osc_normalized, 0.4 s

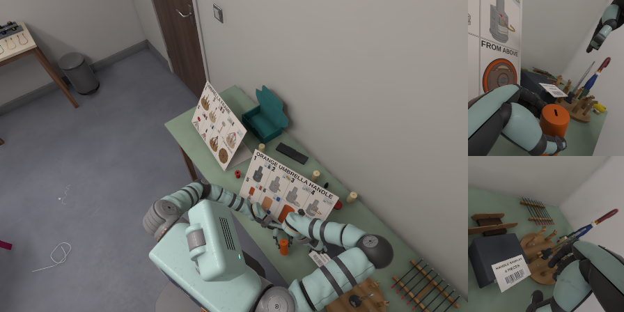R 343 -229 207, 0 0 -100, 10 -100 0, 26, tips 13 12 90, 13 66 92, 6 36 62. L 325 -125 77, -66 -72 -23, -74 68 -1, 32, tips 12 -13 105, 18 -57 105, 3 -58 105. Base. Camera -50 -204 1382, 40 35 -84, 59 -80 -5

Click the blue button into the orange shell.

[0.000, 0.000, 0.000, 0.000, 0.000, 0.000, 0.35, 0.000, 0.000, 0.000, 0.000, 0.000, 0.000, 0.000, 0.000, 0.000, -0.008, 0.004, 0.024, -0.155, 0.406, 0.048, 0.57, 0.000, 0.000, 0.000, 0.000, 0.000, 0.000, 0.000, 0.000, 0.000, 0.000, 0.000, 0.000]
